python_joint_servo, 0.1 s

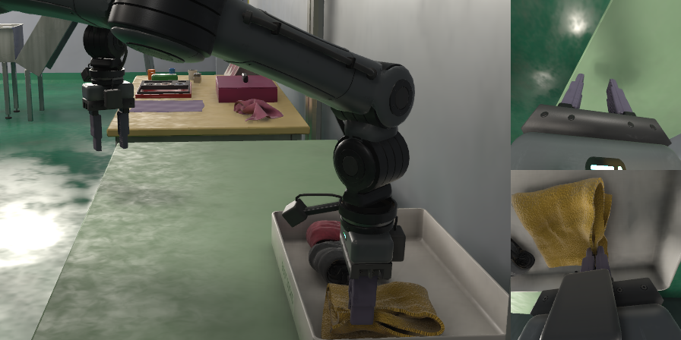R joints 80 62 -103 81 -63 5 131, 495 -444 843, 5 13 -99, -38 -92 -14, 7. L joints 109 63 -127 122 -69 -3 56, 382 333 921, 1 0 -100, 100 1 1, 44. Torso joints 429. Base. Camera -24 -1246 1260, 41 88 -24, 91 -42 0
right.servo_j([1.396, 1.088, -1.789, 1.413, -1.101, 0.081, 2.295])
right.gripper.move(0.007)
left.servo_j([1.909, 1.102, -2.219, 2.126, -1.197, -0.054, 0.977])
left.gripper.move(0.044)
torso.move(0.429)
base.move(0.000, 0.000, 0.000)

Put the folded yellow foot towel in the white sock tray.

right.servo_j([1.386, 1.108, -1.779, 1.443, -1.085, 0.078, 2.328])
right.gripper.move(0.005)
